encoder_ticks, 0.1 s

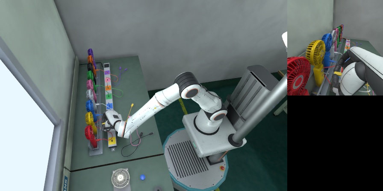R joints 0 34 102 118 -57 -1, 744 -172 108, 53 -18 -83, -11 -98 14, 0, tips 23 53 154, 26 81 158, 9 64 88, -15 62 79, -32 60 72. Torso joints 479. Base. Camera 615 476 1137, -15 -62 -77, -97 25 -1
2043,2433,3204,3385,1398,2042,0,23,53,154,26,81,158,9,64,88,-15,62,79,-32,60,72,479,0,0,2048

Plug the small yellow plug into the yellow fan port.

2036,2412,3258,3272,1394,2062,1,25,63,150,27,71,152,9,64,88,-15,62,79,-31,60,72,479,0,0,2048
